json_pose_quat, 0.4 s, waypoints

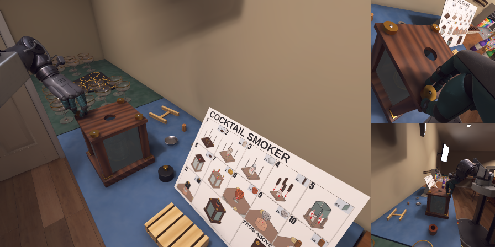R 641 395 1081, 1 0 -100, 25 -97 0, 20, tips 15 29 122, 24 64 123, 6 64 122, -8 29 65, -17 31 57. Base. Camera 366 -294 1457, 65 52 -56, 61 -79 -2
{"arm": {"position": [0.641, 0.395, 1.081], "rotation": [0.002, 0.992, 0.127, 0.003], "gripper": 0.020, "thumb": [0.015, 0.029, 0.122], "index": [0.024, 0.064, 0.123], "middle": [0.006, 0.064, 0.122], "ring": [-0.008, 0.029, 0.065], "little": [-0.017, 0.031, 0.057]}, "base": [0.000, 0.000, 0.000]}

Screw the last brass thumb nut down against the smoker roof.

{"arm": {"position": [0.642, 0.394, 1.083], "rotation": [0.002, 0.955, 0.296, 0.003], "gripper": 0.023, "thumb": [0.015, 0.028, 0.122], "index": [0.024, 0.065, 0.123], "middle": [0.006, 0.066, 0.122], "ring": [-0.008, 0.029, 0.066], "little": [-0.016, 0.031, 0.057]}}
